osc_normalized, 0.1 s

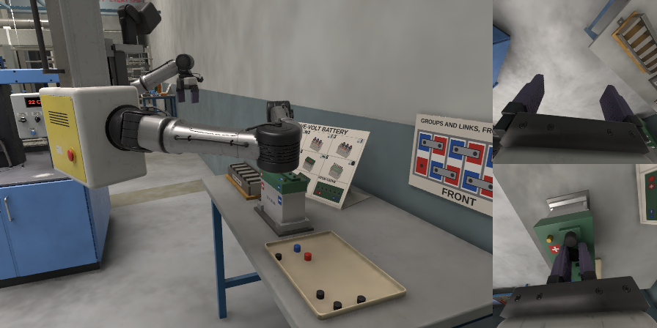R 435 -390 184, 0 0 -100, 88 -48 0, 16. L 549 233 367, 0 0 -100, 0 -100 0, 94. Base. Camera -394 -1015 477, 70 66 -27, 68 -74 -3

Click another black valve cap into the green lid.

[-0.006, -0.001, 0.000, 0.000, 0.000, 0.000, 0.36, 0.000, 0.000, 0.000, 0.000, 0.000, 0.000, -1.00, 0.000, 0.000, 0.000]
